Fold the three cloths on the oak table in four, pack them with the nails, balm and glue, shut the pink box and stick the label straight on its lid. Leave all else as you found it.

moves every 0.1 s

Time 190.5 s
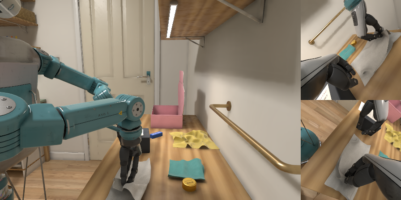C511 R481586369484586451526551582000t515538625i522551626m504550626e434528321 L477584418503600498405504532011t515466624i521440625m504440625e427532496

R499506500497493501500
R500507500499495500500
R500508501500496500500
R500508502500496500500
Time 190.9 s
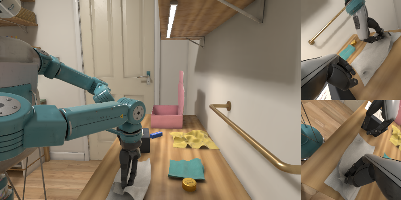C511 R481589369488585449520553583000t515538625i522551626m504550626e434528324 L477584418503600498405504532011t515466624i521440625m504440625e427532496

R500507502
R500505501500498500500
R500504501
R500503502500499500500
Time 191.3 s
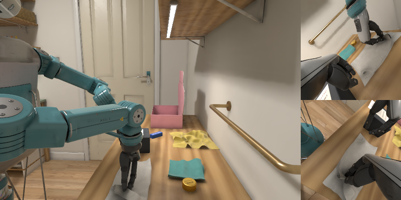C511 R481591369489585448518553583000t515538625i522551626m504550626e434529325 L477584418503600498405504532011t515466624i521440625m504440625e427532496

hold
hold
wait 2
R500500499t501512496i498492497m500497498
R500499498t501503498i499501499m500504499
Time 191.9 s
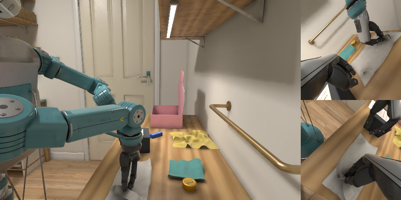C511 R481591369489585448517553583000t514538625i521551626m504551626e434529325 L477584418503600498405504532011t515466624i521440625m504440625e427532496

Rt501493499i500514501m500512499
R500499499t501490500i500516501m500514500
R500499499t500489500i500511499
R500499498t500495500i500503499
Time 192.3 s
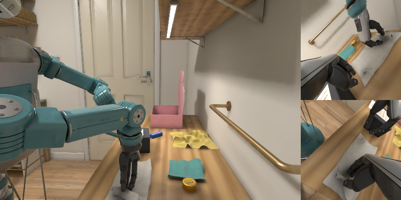C511 R481591369489585448517553583021t515529624i521565626m504565626e434529325 L477584418503600498405504532011t515466624i521440625m504440625e427532496

Ri500500499
R499499499
hold
hold
hold
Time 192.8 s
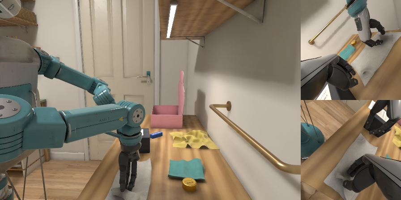C511 R480591368489585448517553583022t515528624i521565625m504565626e434529324 L477584418503600498405504532011t515466624i521440625m504440625e427532496

R500497500501499499500t500494500i500506500m500505500
R500493500503499499500t500489500i500511500m500511500
R501489500506498498500e500495487
R502486500507498497500
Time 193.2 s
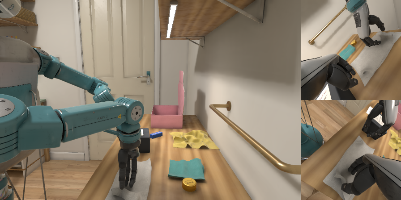C511 R481587368493588453517548586042t515519624i521575625m504576626e433528321 L477584418503600498405504532011t515466624i521440625m504440625e427532496

R502485501509497497500
R504486503510497497500
R505489503512496496500
R507491504513496495500
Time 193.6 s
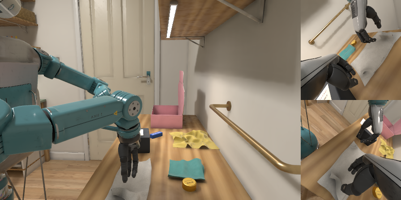C511 R483582370500594467514533593044t515518624i521576625m504576626e432528314 L477584418503600498405504532011t515466624i521440625m504440625e427532496

R508493506513496495500
R510494507512496495500
R510496508510496496500
R510497508509497496500
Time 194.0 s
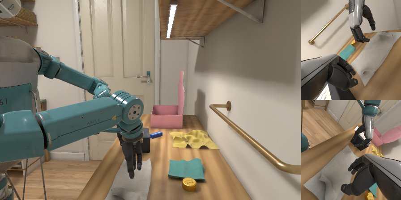C511 R487580374507598483511516598044t515518624i521576625m504576626e430530312 L477584418503600498405504532011t515466624i521440625m504440625e427532496

R510497509509497496500
R511498509509497497500
R510499508507498497500
R508499507506498497500
